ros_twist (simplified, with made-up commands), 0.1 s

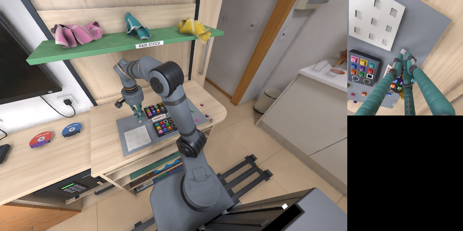R 529 130 50, 0 0 -100, 37 93 0, 14. Base. Head -24 48. Camera 12 136 582, 61 -28 -74, -41 -91 0

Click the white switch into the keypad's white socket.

twist: {linear: {x: -0.021, y: 0.015, z: -0.015}, angular: {x: 0.00, y: 0.00, z: 1.05}}
gripper: {position: 0.029}
cmd_vel: {linear: {x: 0.000, y: 0.000}, angular: {z: 0.00}}
head: {pan: 0.00, tilt: 0.00}
